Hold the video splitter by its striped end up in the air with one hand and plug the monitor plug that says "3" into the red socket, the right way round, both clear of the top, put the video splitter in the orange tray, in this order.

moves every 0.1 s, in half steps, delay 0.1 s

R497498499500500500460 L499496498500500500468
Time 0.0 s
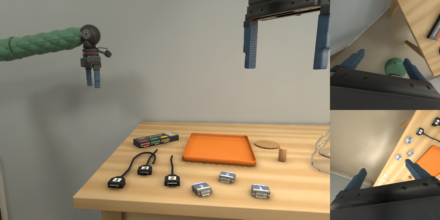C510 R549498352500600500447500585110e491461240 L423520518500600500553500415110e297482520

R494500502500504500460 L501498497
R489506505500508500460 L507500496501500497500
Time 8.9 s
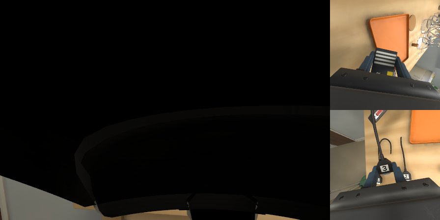C510 R494539414473582551596528505039e500484260 L520552475563575480557437447056e359514506

R528456537534498517500 L514482477472492490500e513532488
R528454537534498517500 L514482477472494490500
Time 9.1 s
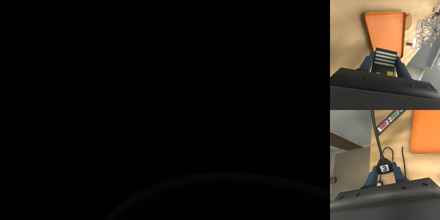C510 R498535418467573560594533511039e500488259 L522551472567570474556430455056e359516505

R528454537534498517500 L514482477472494490500
R528454537534498517500 L516482476472494490500
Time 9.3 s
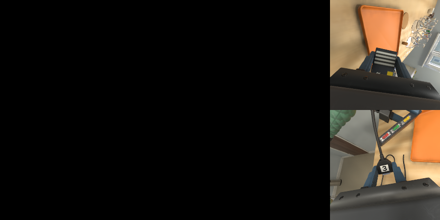C510 R501530422463563568592537516039e500494259 L523550470570565469554424464056e359519505

R528452537537496518500 L516480476472492490500
R528452537537496518500 L514480477472492490500
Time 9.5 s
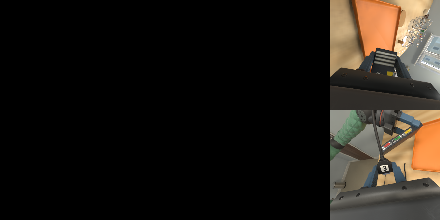C510 R505526426459552575589540521039e500500261 L525548467572559464553419473056e360523504

R528454537535498518500 L514480477472494490500
R528452535535498518500 L514482477472494490500
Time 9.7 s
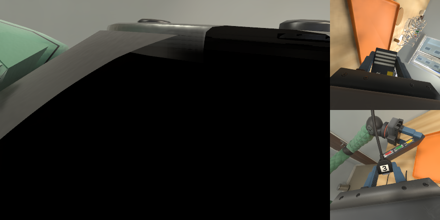C510 R508521430455539580586542528039e500508263 L527546465575553461551415483056e360526503

R526452536534498517500 L514480479472494490500e516540478
R526454536534498517500 L514480479472492490500
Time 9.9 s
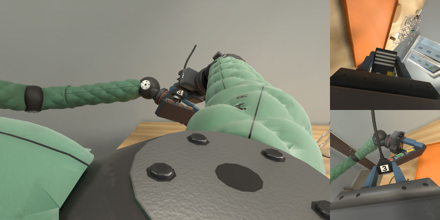C510 R512517433452527584583544534039e500515267 L529545463578546458548413492056e360530501

R515462535532496515500 L513480481474494491500
R504476532528496514500 L509486482479496492500
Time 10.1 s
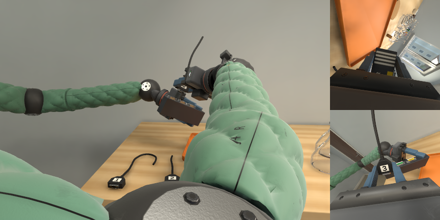C510 R515512437450513586581544540039e499522272 L531543461581539455545411503056e361532500

R487492531523498512500 L505486488485496492500
R476504530518500509500 L503490491490496495500
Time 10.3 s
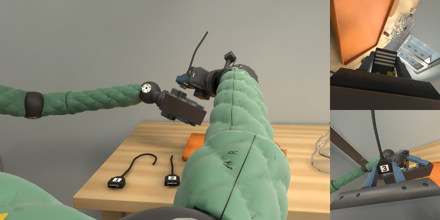C510 R516509440449502586578543545039e497528277 L532542459582533454542410511056e361536499

R474508523510500505500 L501490496495498497500
R481504512507500502500
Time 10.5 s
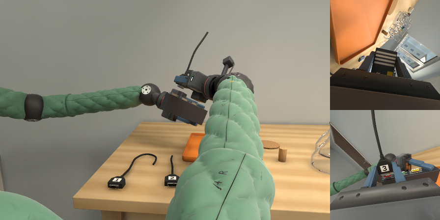C510 R514510444449495586576543548039e496534280 L533541458583530454540410515056e361538498

R487502506
hold
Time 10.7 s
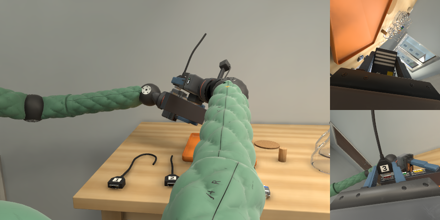C510 R512511445449492585576543549039e495537281 L533541458584529454540410516056e361538498

hold
L497496499
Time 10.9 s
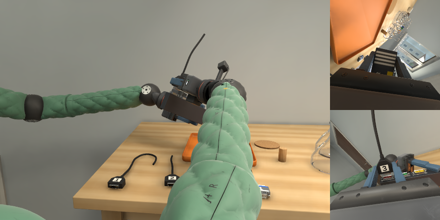C510 R512511445449492585576542550039e495537282 L533541458584529454540410516056e361538498

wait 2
R496500499e498502515
R493506498e498506513
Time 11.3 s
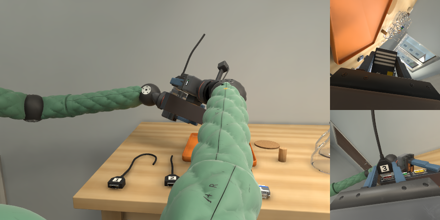C510 R512512445449492585576542550039e495537282 L533541458584529454540410516056e361538498

R491508499e495512512
R493506498e496512514
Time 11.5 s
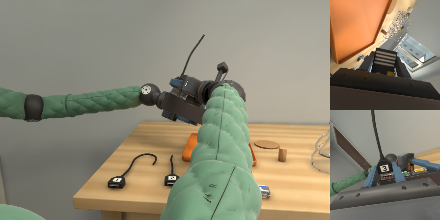C510 R511513445449492585576542550039e495537281 L533541458584529454540410516056e361538498

R493504498e496510514 L497494499498500501500
R495502497e498506513 L497494499499500503500
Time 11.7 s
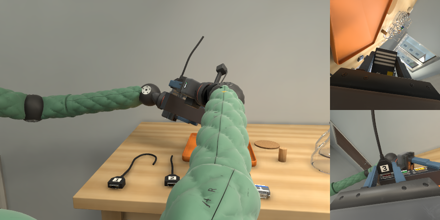C510 R511513445449492585576542550039e494538281 L533541458584529454540410516056e361538498

hold
R497498499
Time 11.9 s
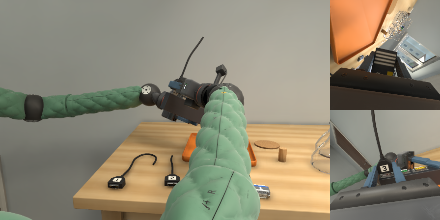C510 R511514445449492585576542550039e494538281 L533541458583529453540410515056e361538498

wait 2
R496502499 L497494499497498503500
R496504499 L497492499494498506500
R496506499499500498500 L497488499
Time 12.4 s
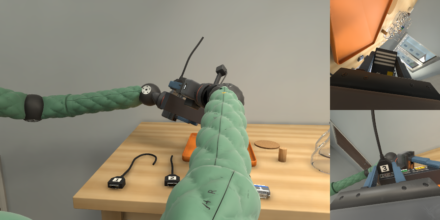C510 R510514445449492585576542550039e494538281 L533541458583529454540410516056e361538498

R496508501499500496500 L497486499490500509500
R496512499503500489500 L497484497488498514500
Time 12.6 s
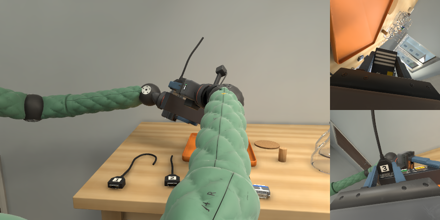C510 R510514445449491585576542550039e494539281 L533541458583530454541410516056e361538498

R496514499505502484500 L497484497484498517500
R496514501501502491500
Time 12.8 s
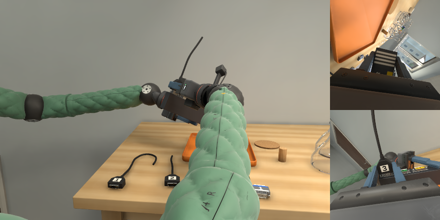C510 R510514445449491585577539550039e494539281 L533541458583530453542411517056e361537498

R497514503493500504500 L499484496
R497514503489500512500
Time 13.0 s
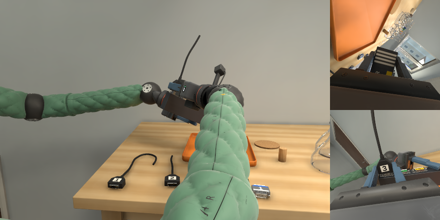C510 R510515445449491585578536551039e494540281 L533541458582531452545413519057e362537498

R497514503488500510500
R496512501496500501500
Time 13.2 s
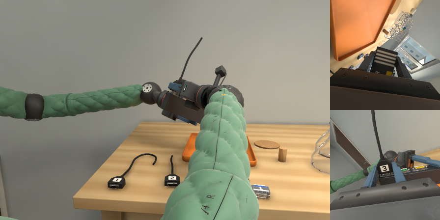C510 R510515445449491585576541550039e494539281 L533541458582531452545413519057e362537498

R496510501501500491500
R494512500504502486500
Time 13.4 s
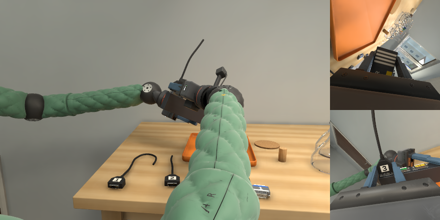C510 R510515445449491585575543550039e494539281 L533541458582531452545413519057e362537498

R494512502503502489500
R496512501497500497500
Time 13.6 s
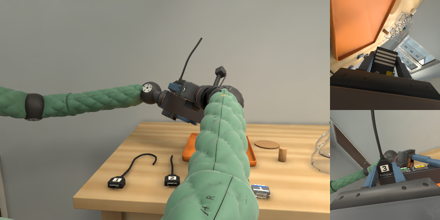C510 R510515445449491585577539550039e494540281 L533541458582531452545413519057e362537498

R497512503493500504500
R496512501494500502500
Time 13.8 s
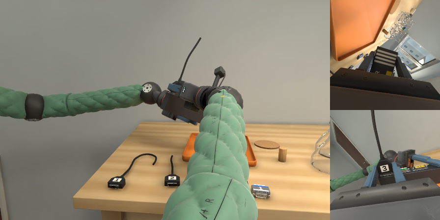C510 R510516445449491585577539550039e494540281 L533541458582531452544413519057e362537498

R496512501499502496500
hold
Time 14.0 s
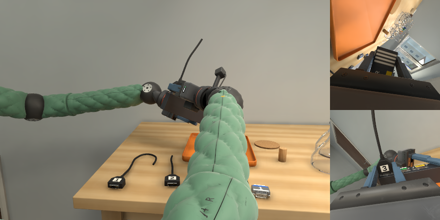C510 R510516445449491585576541550039e494540281 L533541458582531452545413519057e362537498

R496512501498500494500
hold
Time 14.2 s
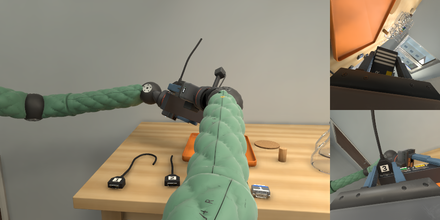C510 R510516445449491585577540550039e494540280 L533541458582531452544412519057e362537498

hold
R496504501496500501500 L497490497495498506500
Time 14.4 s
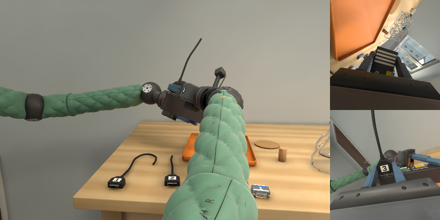C510 R510516445448491585577539550039e494540281 L533541458582531452544412519057e362537498

R496500501495500504500 L497494499500498500500
R499494503497500503500 L497498499506500494500
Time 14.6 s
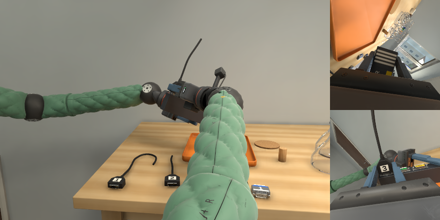C510 R510516445448491585576541550039e494540280 L533541458582531452544412519057e362537498

R499492503499500503500 L497500499510500491500
R498492501 L496502499506500494500
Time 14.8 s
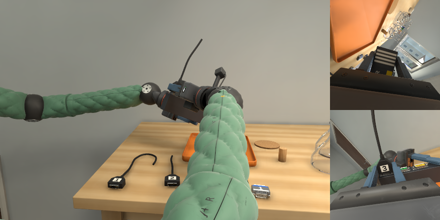C510 R510516445449492585576542550039e494540281 L533541458583529453541410517057e362538498

R497492499 L496502499503502497500e512510490
hold
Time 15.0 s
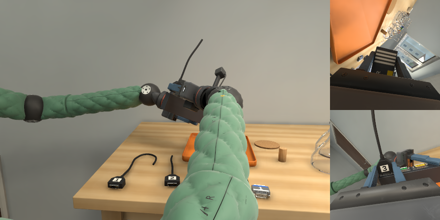C510 R510516445449492585576542550039e494540281 L533541458584529454540410516056e361538498

L497500499
R497496499500500500500
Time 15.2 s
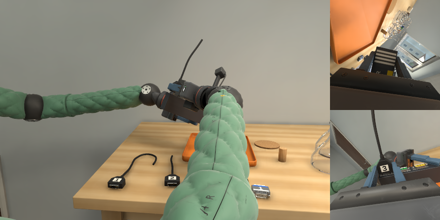C510 R510516445449492586576542549039e494539281 L533541458584529453540410516056e361538498

hold
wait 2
R497494499502500499519
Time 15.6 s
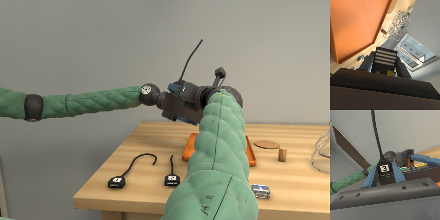C510 R510516445449492586576542549039e494539281 L533541458583529453540410516056e361538498

R497492497 L497498499500500500500
R499492496
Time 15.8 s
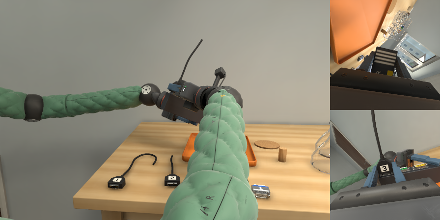C510 R510516445449492586576542549039e494539281 L533541458583529453540410515056e361538498

R500494494 L500498500
R509502481 L500496500501500502500
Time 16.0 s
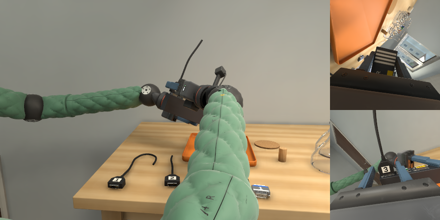C510 R510515445449492586576542549058e494539280 L533541458583529453540410515056e361538498

R516502464 L502496499503500503500
R524498442 L505500503511500507500
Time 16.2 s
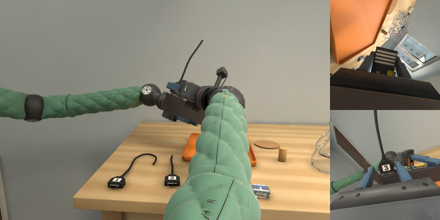C510 R511516442449492586576542550058e494540279 L533542458583530453541410515056e361538498

R525492425 L511504503518500511500
R519484412 L519508507526502515500
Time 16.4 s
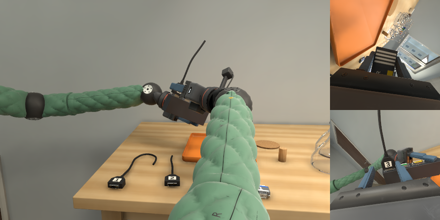C510 R514516436449492586576542549058e494540275 L534542458582534455543410510056e362536498

R509478409 L522512510530502516500
R504476411e495490437 L523514512533504519500
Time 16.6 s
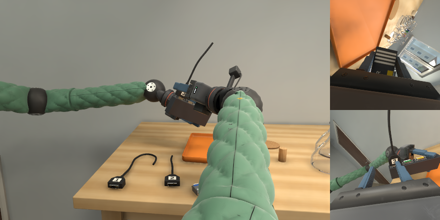C510 R516514427449492586576542549058e493540267 L536544459580543458547412501056e365531498

R500478420 L523516512535502518500
R499480437 L523514514535502518500
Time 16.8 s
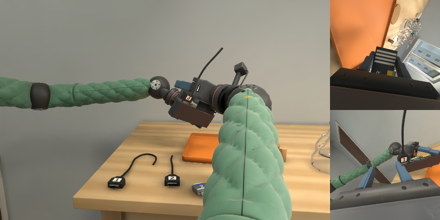C510 R516512418449492586576542549058e492538259 L539546460577552462552416490056e370526497

R498486459 L524514516535502518500e564450472
R497492484 L522512516533504519500
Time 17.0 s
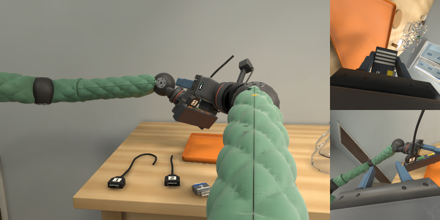C510 R516510412449491586576542549058e491537252 L542548462573561469557421479056e374520496

R498494494 L522510516535504518500
L522512516533502519500
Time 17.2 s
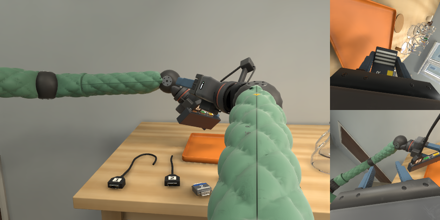C510 R516510410449491586576542549058e491537250 L545550463568569476562428468056e379514494

L521510514535502518500
L521510514535502518500
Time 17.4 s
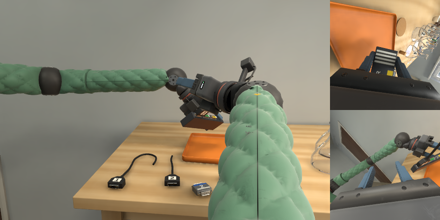C510 R516510410449491586576542550058e491537250 L548552465563576485566437459056e385510491

L521508514535502518500
L521510514533502519500e569472439
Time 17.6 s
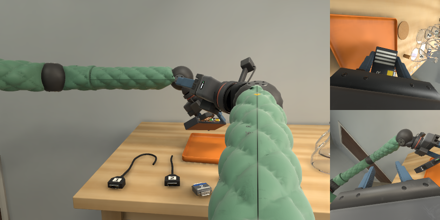C510 R516510410449491586576542550058e491537250 L550553467558581495569447450056e390506487

R498498501 L522508516533502519500e572470434
L522508516535502518500
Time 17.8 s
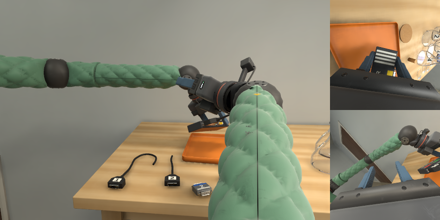C510 R516510410449491586576542550058e491537250 L553555468553585504571458444056e395502483

L522506516535502518500
L522506516534502517500
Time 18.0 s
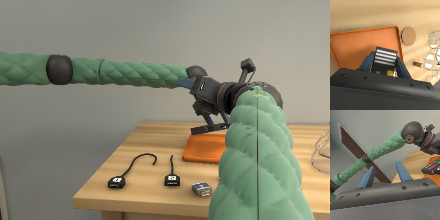C510 R516510410449491586576542550058e491537250 L556556470547587515573471438056e401498477

L519508515533504517500
L516516512528502516500
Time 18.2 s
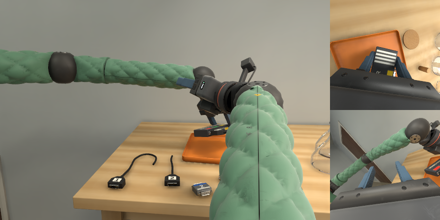C510 R516510410449491586576542550058e491537250 L558557472542587526574483435056e406496471

L511526509523502512500
R496496501 L506540505515502508500
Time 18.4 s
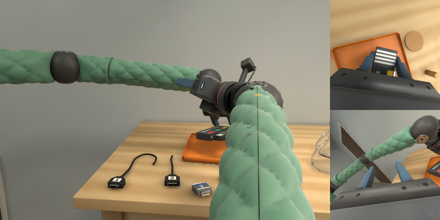C510 R516510410449491586576542550058e491537250 L560560473538586534574494433056e411496465

L501544502e533540450
L496540501e525534459
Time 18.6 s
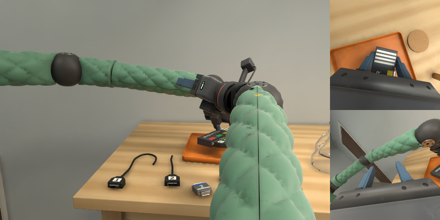C510 R516510410449491586576542550058e491537251 L561564474536585538573499432056e414497461

L496528499500500500500
L495516497
